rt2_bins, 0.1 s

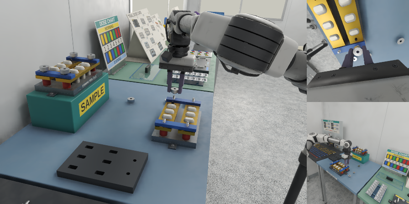R 639 -110 100, 0 1 -100, 99 -11 0, 27. Base. Camera 596 683 429, 13 -89 -44, -99 -16 4

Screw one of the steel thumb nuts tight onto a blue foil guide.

0 128 128 127 128 128 128 255 128 128 128
